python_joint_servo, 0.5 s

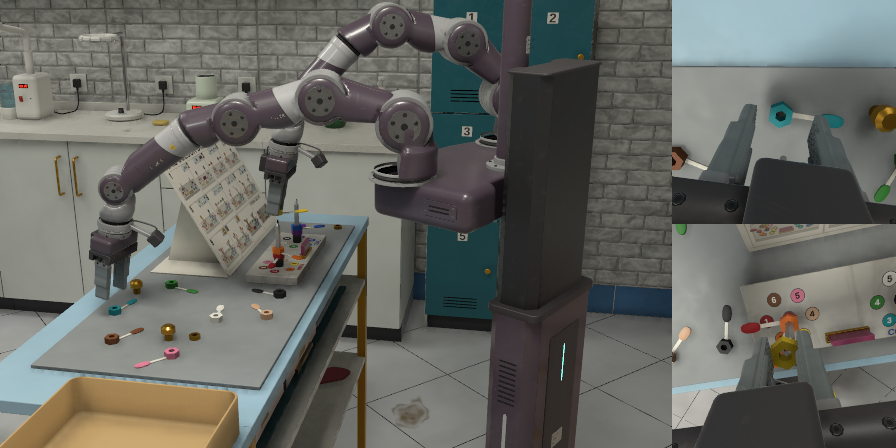R joints -48 42 23 72 -6 34 22, 419 185 173, 16 9 -98, 50 -87 0, 23. L joints 39 73 19 33 5 45 -22, 528 549 65, 17 6 -98, 34 -94 0, 48. Torso joints 827. Base. Camera -841 1406 698, 63 -71 -31, -75 -66 -1
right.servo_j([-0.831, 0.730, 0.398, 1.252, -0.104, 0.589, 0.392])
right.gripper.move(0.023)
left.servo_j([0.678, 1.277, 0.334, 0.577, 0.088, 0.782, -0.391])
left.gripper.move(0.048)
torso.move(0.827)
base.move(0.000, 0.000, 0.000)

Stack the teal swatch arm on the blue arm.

right.servo_j([-0.825, 0.740, 0.405, 1.250, -0.105, 0.574, 0.389])
right.gripper.move(0.017)
left.servo_j([0.678, 1.354, 0.303, 0.535, 0.078, 0.785, -0.393])
left.gripper.move(0.036)
